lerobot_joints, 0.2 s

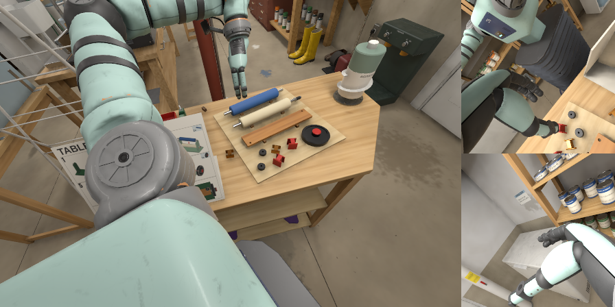R joints 98 8 33 118 -13 -130 110, 465 -403 632, 97 -15 -19, -18 -97 -19, 81, tips 13 -10 103, 18 89 104, 3 90 105. L joints 104 106 -98 97 -80 121 27, 365 417 298, 3 -1 -100, 53 85 0, 45, tips 13 -10 105, 18 -68 106, 3 -68 105. Torso joints 231. Base. Head 54 49. Camera 120 60 586, 27 54 -80, 80 -58 -12
{"right_j1.pos": 97.8, "right_j2.pos": 8.3, "right_j3.pos": 33.2, "right_j4.pos": 117.8, "right_j5.pos": -12.9, "right_j6.pos": -130.4, "right_j7.pos": 109.7, "right_grip.pos": 100, "right_thumb_x.pos": 12.6, "right_thumb_y.pos": -10.3, "right_thumb_z.pos": 103.3, "right_index_x.pos": 17.8, "right_index_y.pos": 89.0, "right_index_z.pos": 104.3, "right_middle_x.pos": 3.4, "right_middle_y.pos": 89.6, "right_middle_z.pos": 105.3, "left_j1.pos": 104.5, "left_j2.pos": 105.7, "left_j3.pos": -98.4, "left_j4.pos": 96.7, "left_j5.pos": -79.8, "left_j6.pos": 120.6, "left_j7.pos": 26.6, "left_grip.pos": 56, "left_thumb_x.pos": 12.7, "left_thumb_y.pos": -10.4, "left_thumb_z.pos": 104.9, "left_index_x.pos": 18.0, "left_index_y.pos": -68.4, "left_index_z.pos": 105.8, "left_middle_x.pos": 3.5, "left_middle_y.pos": -68.3, "left_middle_z.pos": 105.3, "t1.pos": 231.1, "forward.pos": 0.0, "left.pos": 0.0, "turn_left.pos": 0.0, "pan.pos": 54.4, "tilt.pos": 48.7}

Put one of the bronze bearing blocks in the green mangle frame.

{"right_j1.pos": 98.2, "right_j2.pos": 8.3, "right_j3.pos": 33.2, "right_j4.pos": 118.3, "right_j5.pos": -12.9, "right_j6.pos": -130.9, "right_j7.pos": 109.4, "right_grip.pos": 100, "right_thumb_x.pos": 12.6, "right_thumb_y.pos": -10.3, "right_thumb_z.pos": 103.3, "right_index_x.pos": 17.8, "right_index_y.pos": 89.0, "right_index_z.pos": 104.3, "right_middle_x.pos": 3.4, "right_middle_y.pos": 89.6, "right_middle_z.pos": 105.3, "left_j1.pos": 104.6, "left_j2.pos": 106.4, "left_j3.pos": -98.4, "left_j4.pos": 97.4, "left_j5.pos": -79.8, "left_j6.pos": 120.6, "left_j7.pos": 26.7, "left_grip.pos": 56, "left_thumb_x.pos": 12.8, "left_thumb_y.pos": -10.3, "left_thumb_z.pos": 104.9, "left_index_x.pos": 18.0, "left_index_y.pos": -68.5, "left_index_z.pos": 105.8, "left_middle_x.pos": 3.5, "left_middle_y.pos": -68.3, "left_middle_z.pos": 105.3, "t1.pos": 231.3, "forward.pos": -30.7, "left.pos": 14.3, "turn_left.pos": 0.9, "pan.pos": 54.3, "tilt.pos": 48.7}
